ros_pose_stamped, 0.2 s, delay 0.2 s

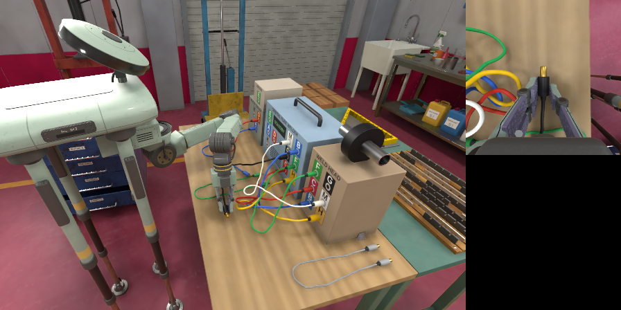R 364 -315 875, -8 -25 -97, -95 32 0, 21. Base. Camera 63 -882 1549, 41 71 -57, 86 -50 0
pose: {position: {x: 0.3639, y: -0.3154, z: 0.8745}, orientation: {x: 0.577, y: -0.806, z: 0.078, w: 0.105}}
gripper: {position: 0.0205}
base: {forward: 0.0000, left: 0.0000, turn_left: 0.000}

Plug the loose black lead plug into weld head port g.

pose: {position: {x: 0.3708, y: -0.3260, z: 0.9709}, orientation: {x: 0.716, y: -0.685, z: 0.097, w: 0.089}}
gripper: {position: 0.0001}
base: {forward: 0.0001, left: 0.0000, turn_left: 0.000}
